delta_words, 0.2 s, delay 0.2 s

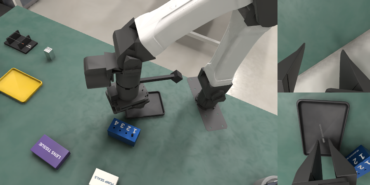R 47 534 308, 1 100 1, 40 0 -92, 20. L 40 442 -233, 4 100 5, 20 4 -98, 75. Camera 1409, 7 84 54, 100 -8 0

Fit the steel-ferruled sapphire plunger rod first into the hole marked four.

R right 1 down 8 tipaway 0
